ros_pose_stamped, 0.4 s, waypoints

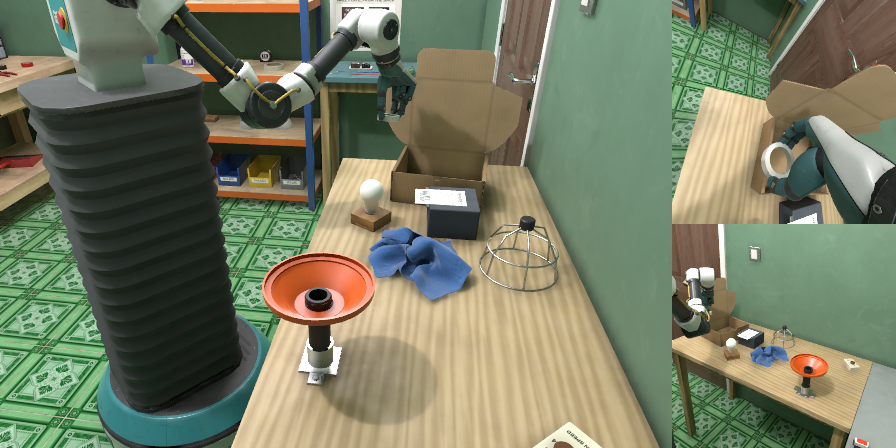R 524 -343 210, -18 -9 -98, 96 20 -20, 48, tips 15 14 125, 24 78 125, 6 77 125, -10 43 56, -22 42 51. Base. Camera -339 -1192 574, 55 68 -49, 77 -63 -1
pose: {position: {x: 0.5244, y: -0.3430, z: 0.2096}, orientation: {x: -0.624, y: -0.774, z: 0.092, w: 0.044}}
gripper: {position: 0.0485}
thumb: {thumb_x: 0.0151, thumb_y: 0.0141, thumb_z: 0.1245}
index: {index_x: 0.0237, index_y: 0.0777, index_z: 0.1254}
middle: {middle_x: 0.0064, middle_y: 0.0775, middle_z: 0.1252}
ring: {ring_x: -0.0104, ring_y: 0.0426, ring_z: 0.0562}
little: {little_x: -0.0220, little_y: 0.0416, little_z: 0.0507}
base: {forward: 0.0000, left: 0.0000, turn_left: 0.000}

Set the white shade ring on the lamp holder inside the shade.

pose: {position: {x: 0.5257, y: -0.3420, z: 0.2091}, orientation: {x: -0.626, y: -0.773, z: 0.092, w: 0.045}}
gripper: {position: 0.0338}
thumb: {thumb_x: 0.0160, thumb_y: 0.0340, thumb_z: 0.1214}
index: {index_x: 0.0227, index_y: 0.0676, index_z: 0.1235}
middle: {middle_x: 0.0065, middle_y: 0.0673, middle_z: 0.1226}
ring: {ring_x: -0.0097, ring_y: 0.0420, ring_z: 0.0560}
little: {little_x: -0.0213, little_y: 0.0407, little_z: 0.0514}
base: {forward: -0.0078, left: -0.0060, turn_left: -0.051}
